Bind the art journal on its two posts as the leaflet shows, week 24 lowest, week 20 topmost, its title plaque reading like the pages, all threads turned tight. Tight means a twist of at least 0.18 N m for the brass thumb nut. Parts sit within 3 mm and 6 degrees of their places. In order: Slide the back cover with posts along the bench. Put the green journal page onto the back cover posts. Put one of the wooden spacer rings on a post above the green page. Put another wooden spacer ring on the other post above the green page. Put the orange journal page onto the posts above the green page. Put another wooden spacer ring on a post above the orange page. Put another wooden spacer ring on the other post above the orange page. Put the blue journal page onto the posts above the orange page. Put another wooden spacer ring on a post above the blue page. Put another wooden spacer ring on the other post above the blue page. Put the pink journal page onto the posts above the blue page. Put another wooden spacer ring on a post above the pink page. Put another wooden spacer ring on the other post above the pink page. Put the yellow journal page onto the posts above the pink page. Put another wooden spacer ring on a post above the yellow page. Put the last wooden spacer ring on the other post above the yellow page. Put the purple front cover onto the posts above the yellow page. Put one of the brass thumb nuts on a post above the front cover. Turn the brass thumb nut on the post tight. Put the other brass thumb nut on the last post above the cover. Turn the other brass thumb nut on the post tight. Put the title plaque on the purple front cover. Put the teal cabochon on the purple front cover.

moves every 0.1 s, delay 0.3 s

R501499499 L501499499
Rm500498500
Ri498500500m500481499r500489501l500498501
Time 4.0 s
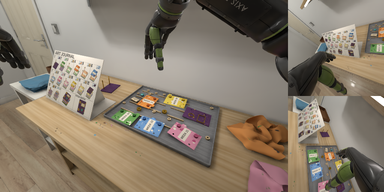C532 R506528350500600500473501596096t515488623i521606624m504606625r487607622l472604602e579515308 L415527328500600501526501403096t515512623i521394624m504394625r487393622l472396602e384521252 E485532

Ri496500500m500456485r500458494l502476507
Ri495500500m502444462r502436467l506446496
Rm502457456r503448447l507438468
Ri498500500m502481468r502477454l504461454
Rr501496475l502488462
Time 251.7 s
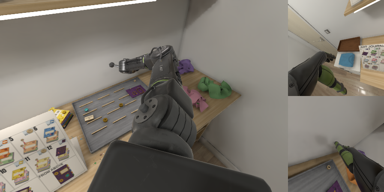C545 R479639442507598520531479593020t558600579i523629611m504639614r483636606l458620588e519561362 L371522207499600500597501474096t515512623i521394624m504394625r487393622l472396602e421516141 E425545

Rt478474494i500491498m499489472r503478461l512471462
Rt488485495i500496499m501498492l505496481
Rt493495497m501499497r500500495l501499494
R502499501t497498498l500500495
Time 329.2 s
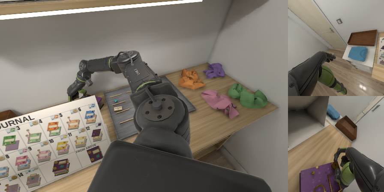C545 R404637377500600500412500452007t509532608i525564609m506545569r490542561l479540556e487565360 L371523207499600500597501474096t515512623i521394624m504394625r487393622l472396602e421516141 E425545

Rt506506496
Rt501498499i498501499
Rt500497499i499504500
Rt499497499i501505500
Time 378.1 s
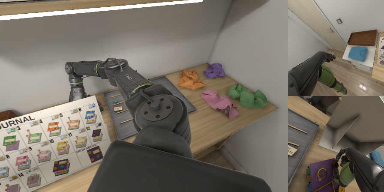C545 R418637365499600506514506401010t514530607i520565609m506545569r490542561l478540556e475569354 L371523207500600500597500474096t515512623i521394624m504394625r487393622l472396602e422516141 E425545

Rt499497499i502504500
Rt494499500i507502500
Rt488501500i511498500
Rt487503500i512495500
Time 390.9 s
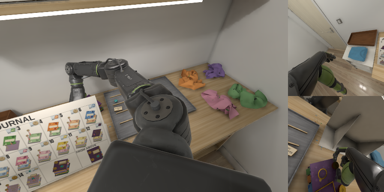C545 R418638364499600506514506401004t505533606i529561608m506545569r490542562l478540556e475570354 L371523207499600500597501474096t515512623i521394624m504394625r487393622l472396602e422516141 E425545

Rt508504498i494495497
Rt508504497i494494496
Rt508504497i494494497
Rt508504496i495493496
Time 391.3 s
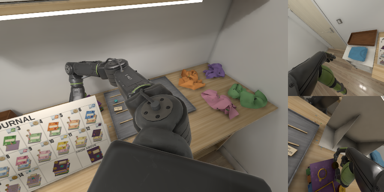C545 R418638365499600506514506401007t508533607i526563609m506545569r490542562l478540556e475570354 L371523207499600500597501474096t515512623i521394624m504394625r487393622l472396602e422516141 E425545

Rt507505496
Rt502498499i498499499
Rt501497499i500503499
Rt500496500i500504500
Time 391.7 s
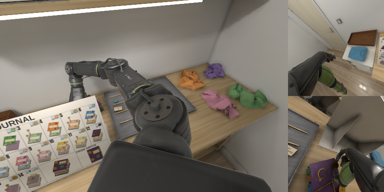C545 R418638365499600506514506401010t516530607i518565609m506545569r490542562l478540556e475570354 L371523207500600500597500474096t515512623i521394624m504394625r487393622l472396602e422516141 E425545

Rt498497500i503504500
Rt492499500i507501500
Rt488502500i512497500
Rt487504500i511495500
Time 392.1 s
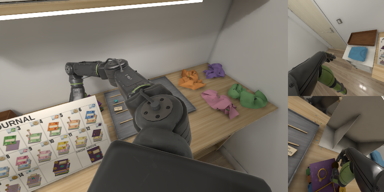C545 R418638364500600506514506401015t517527606i518568608m506545569r490542562l478540556e475570354 L371523207499600500597501474096t515512623i521394624m504394625r487393622l472396602e422516141 E425545

Rt493505500i506494500
Rt500507500i500493499
Rt505509499i496491498
Rt506508498i495492497
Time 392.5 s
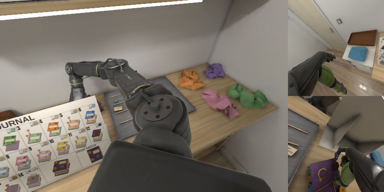C545 R418638364500600506514506401012t504529606i530565609m506545569r490542562l478540556e475570354 L371523207499600500597501474096t515512623i521394624m504394625r487393622l472396602e422516141 E425545

Rt506505499
Rt506504498i495495497
Rt507504498i495495497
Rt508504498i494495497
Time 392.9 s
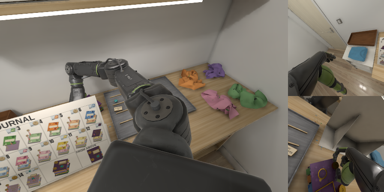C545 R418638364499600506514506401004t505534607i529561609m506545569r490542562l478540556e475570354 L371523207499600500597501474096t515512623i521394624m504394625r487393622l472396602e422516141 E425545

Rt508504497i494495497
Rt509504497i494494497
Rt508504496i494493496
Rt507505496
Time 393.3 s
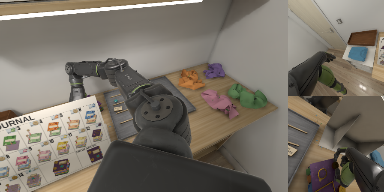C545 R418638365499600506514506401007t509532608i526563609m506545569r490542562l478540556e475570354 L371523207499600500597501474096t515512623i521394624m504394625r487393622l472396602e422516141 E425545

Rt506505496i498493496
Rt502498499i499501499
Rt501496499i500504499
Rt499497500i501504500
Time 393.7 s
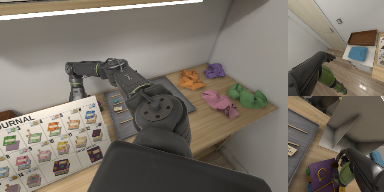C545 R418638364499600506514506401010t516530607i518565609m506545569r490542562l478540556e475570354 L371523207500600500597500474096t515512623i521394624m504394625r487393622l472396602e422516141 E425545

Rt494498500i505502500
Rt489501500i510499500
Rt487503500i512496500
Rt491504500i509495500
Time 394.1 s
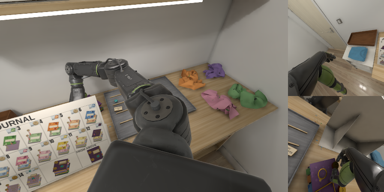C545 R418638364500600506514506401015t517527607i518568608m506545569r490542562l478540556e475570354 L371523207499600500597501474096t515512623i521394624m504394625r487393622l472396602e422516141 E425545

Rt497506500i503493500
Rt503508499i497492499
Rt506509498i495491497
R501499499t506505499i495494498
